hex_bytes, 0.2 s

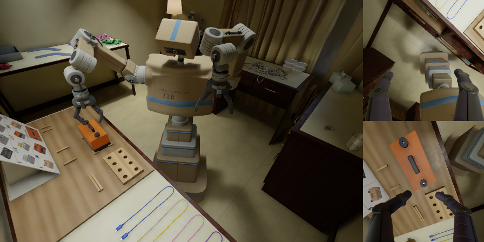R -422 558 662, 0 100 0, 96 0 30, 50, tips 0 -34 146, 0 33 146. L 148 443 614, 0 100 0, -100 0 9, 126, tips 0 75 146, 0 -74 147. Base. Camera 1556, 1 64 77, 100 -2 0

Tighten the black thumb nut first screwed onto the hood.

done
